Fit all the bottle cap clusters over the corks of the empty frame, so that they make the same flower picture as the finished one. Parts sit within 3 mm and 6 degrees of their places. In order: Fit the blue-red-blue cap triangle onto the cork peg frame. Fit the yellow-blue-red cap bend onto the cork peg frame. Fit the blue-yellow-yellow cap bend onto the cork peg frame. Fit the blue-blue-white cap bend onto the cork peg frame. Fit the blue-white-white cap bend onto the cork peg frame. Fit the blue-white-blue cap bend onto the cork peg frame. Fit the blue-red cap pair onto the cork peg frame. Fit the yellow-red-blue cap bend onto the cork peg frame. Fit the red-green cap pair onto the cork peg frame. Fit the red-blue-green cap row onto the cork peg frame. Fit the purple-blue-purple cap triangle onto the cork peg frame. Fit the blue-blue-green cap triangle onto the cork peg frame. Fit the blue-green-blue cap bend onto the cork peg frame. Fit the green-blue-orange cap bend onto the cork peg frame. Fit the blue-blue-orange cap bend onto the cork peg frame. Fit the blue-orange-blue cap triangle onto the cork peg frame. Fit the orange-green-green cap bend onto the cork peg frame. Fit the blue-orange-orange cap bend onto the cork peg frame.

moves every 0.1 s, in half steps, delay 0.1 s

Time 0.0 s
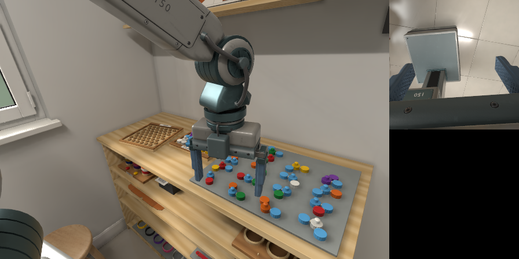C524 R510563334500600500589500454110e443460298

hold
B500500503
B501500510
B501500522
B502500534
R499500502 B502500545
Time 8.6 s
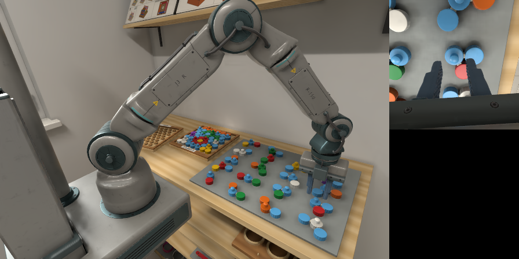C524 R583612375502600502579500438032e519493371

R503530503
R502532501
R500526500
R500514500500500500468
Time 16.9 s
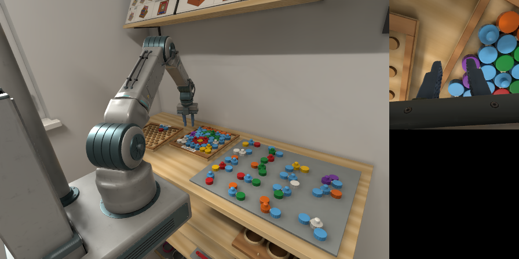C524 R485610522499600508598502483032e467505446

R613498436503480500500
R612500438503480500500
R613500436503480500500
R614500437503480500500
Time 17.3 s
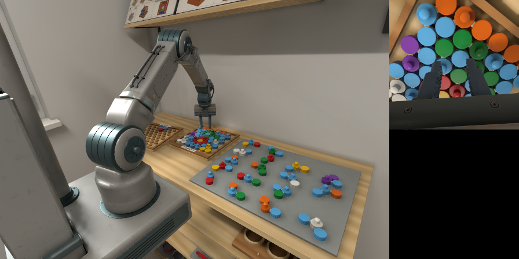C524 R508610509498599510600502497032e482501437

R614498437504480498500
R614500437504480498500
R613500436504482498500
R613500436506482500500
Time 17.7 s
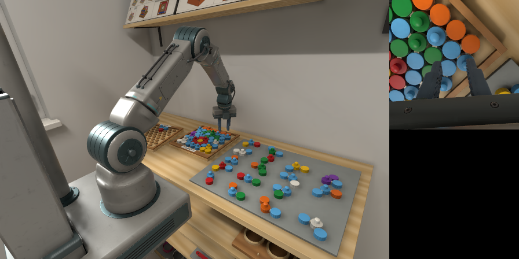C524 R531610497497599512599501511032e496501428

R612500438504480498500
R602502443504482498500
R589506452503484500500
R563510467503490500500
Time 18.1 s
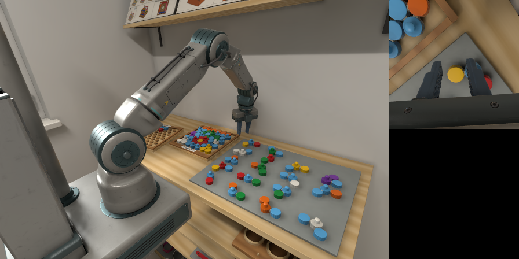C524 R553610485496599514597500524032e509504418

R540514479501494498500
R515510492
hold
R500500500500500500500
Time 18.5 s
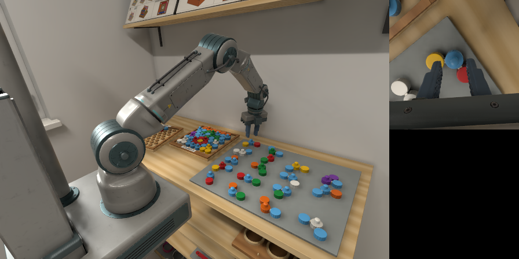C524 R560612481496599515596500528032e515508414

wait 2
R499510502
R499520502
R499532502
R500534500
R500526500
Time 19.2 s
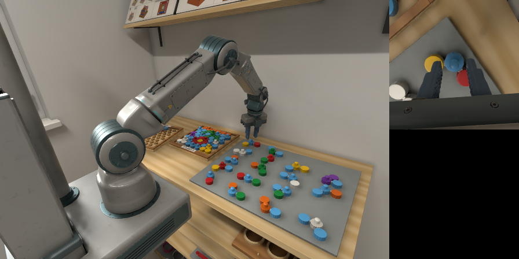C524 R560615481496599515596500528032e515510415

R500512500500500500467
R500504500
R500504500
hold
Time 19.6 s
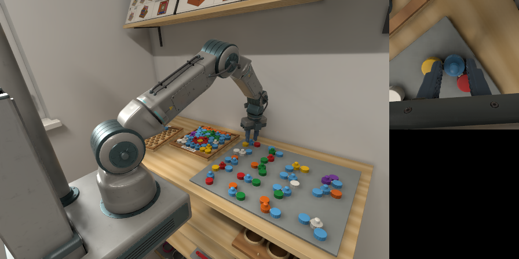C524 R560619481496599515596500528032e516512416

hold
hold
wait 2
R497472500
R490444505500502500500
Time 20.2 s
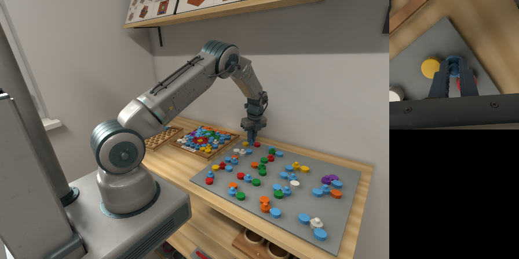C524 R560619481496599515596500528012e516513416

R465434520500506500500
R433448538500512500500
R402468556500518500500e435454539
R388482562500520500500
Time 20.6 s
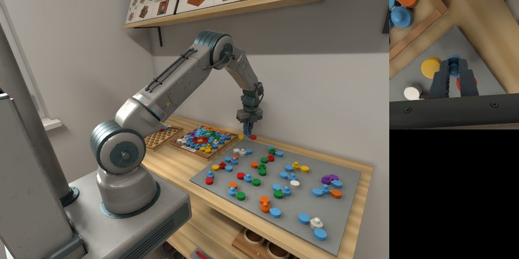C524 R553609485496599515597500524012e511504416

R382492567499520502500
R382498567499522502500
R382500567500522500500
R380500566500522500500
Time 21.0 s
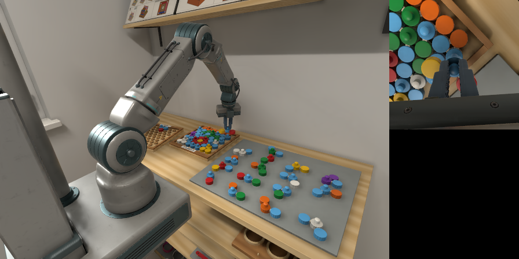C524 R530606498498599515600500509012e496498426

R382500567500522500500
R382502567500522500500
R382500567500522500500
R383500566500522500500
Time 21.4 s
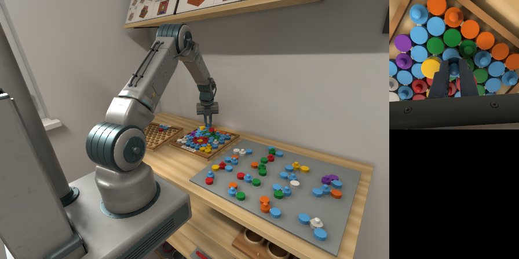C524 R506607511501599516600500494012e481497435

R383500566500522500500
R382500567500522500500
R382500567500522500500
R382500567500522500500
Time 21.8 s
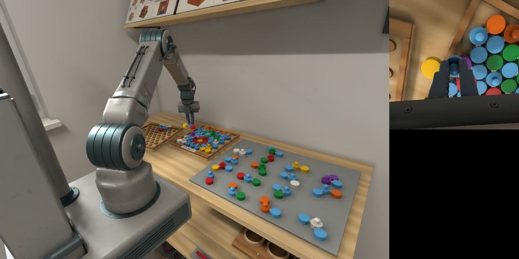C524 R482606525503599515598500478012e464500444

R383500566500522500500
R383500566500522500500
R382502567500522500500
R384502567500520500500
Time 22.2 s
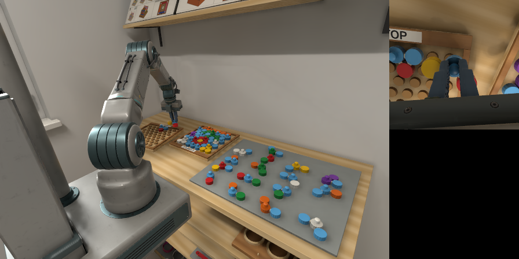C524 R458606538506599514593500463012e448509451

R395504560500518500500
R410508552500516500500
R436514537502512501500
R462518523502508501500
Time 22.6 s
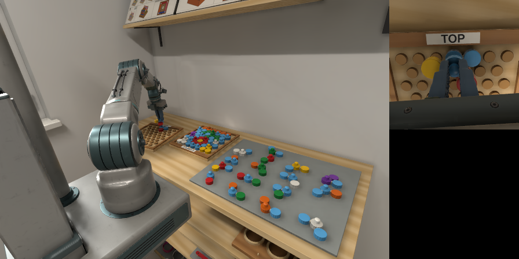C524 R436607550508599513587499451012e436526458

R487512510
R495504503
hold
hold
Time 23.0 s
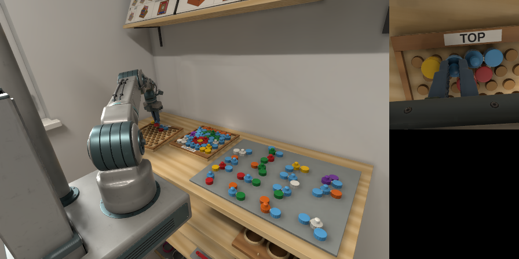C524 R431610553508599513586500448012e433533459

hold
R501514498
R501528498
R501534498
R500528500
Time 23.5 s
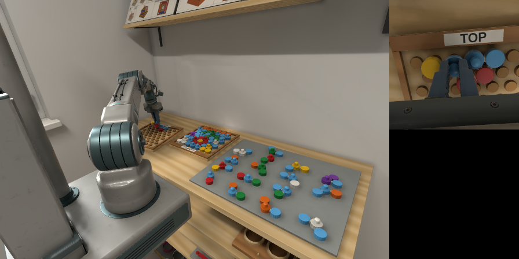C524 R431612553508599513586500448012e433534459

R500522500
R500516500
hold
hold
